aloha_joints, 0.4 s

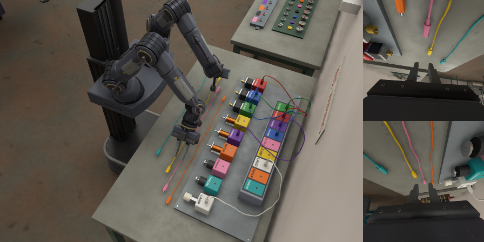R joints -16 41 -22 106 -64 56 -36, 451 -363 87, -1 -68 -73, 99 -9 7, 25. L joints -51 59 -39 103 -30 57 -41, 434 183 80, 1 68 -73, -100 -6 -6, 25. Torso joints 519. Base. Camera 762 -991 1262, -26 54 -80, 90 43 0
[-0.895, 1.026, -0.673, 1.792, -0.530, 0.990, -0.713, 0.23, -0.272, 0.721, -0.387, 1.855, -1.120, 0.980, -0.631, 0.23, 0.519, 0.000, 0.000, 0.000]

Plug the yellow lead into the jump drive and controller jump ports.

[-0.942, 1.142, -0.683, 1.815, -0.555, 1.001, -0.705, 0.23, -0.265, 0.799, -0.440, 1.958, -1.304, 0.956, -0.511, 0.23, 0.518, 0.000, 0.000, 0.000]
